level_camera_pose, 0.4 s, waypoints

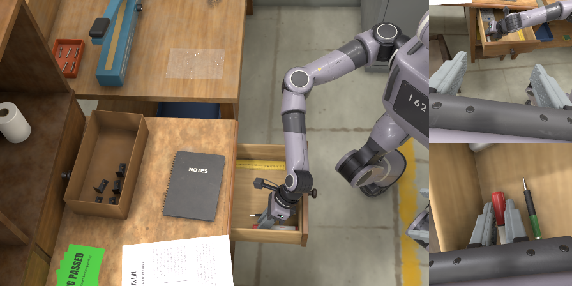R 24 1510 611, -49 84 -24, 9 33 94, 18. L 375 1152 480, -73 57 38, 40 -8 91, 94. Camera 1534, -7 86 51, 100 8 0
R506878403451584476509533594018 L594788370427557538540492591094

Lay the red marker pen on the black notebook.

R499842409450583474500530595000
